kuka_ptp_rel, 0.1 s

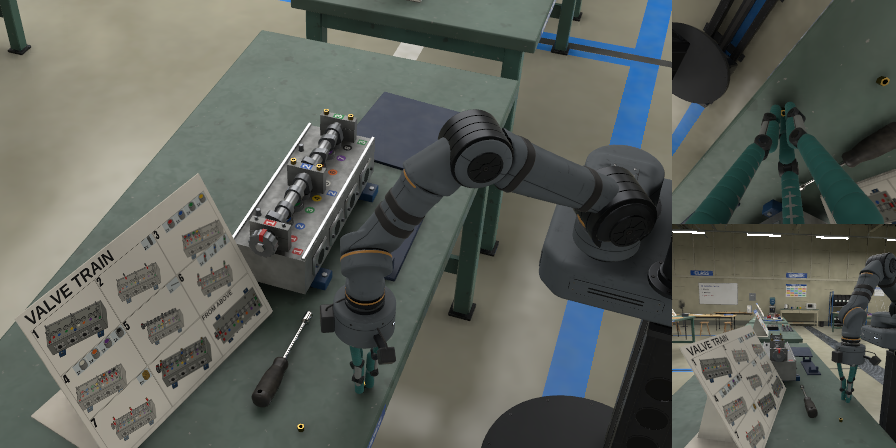R joints -89 56 51 97 -9 38 28, 394 377 15, 0 0 -100, 8 100 0, 8. Torso joints 756. Base. Camera 58 1404 1320, 27 -70 -66, -93 -36 1

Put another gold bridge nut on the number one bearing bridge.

PTP_REL {A1 2.01, A2 -1.21, A3 -2.09, A4 0.23, A5 -0.67, A6 2.23, A7 -6.36}
GRIP(0.1)
